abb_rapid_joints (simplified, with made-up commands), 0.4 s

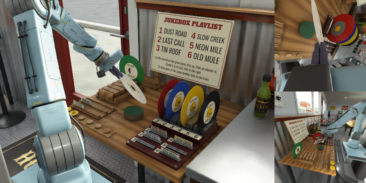R joints -69 29 -39 110 -46 48 2, 508 214 198, 49 -43 -76, 53 -54 65, 1. Torso joints 498. Base. Camera -249 -561 647, 67 60 -44, 65 -76 -3
MoveAbsJ [-69.0,29.3,-39.0,109.9,-46.2,47.9,2.0], v10, fine, tool0;
g_MoveTo 0.9;
Set_torso [498.1];
Set_base [0.0,0.0,0.0];

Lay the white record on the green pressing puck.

MoveAbsJ [-89.0,42.3,-58.0,125.8,-70.4,25.4,39.4], v200, fine, tool0;
g_MoveTo 0.0;
Set_base [0.0,-0.1,0.0];
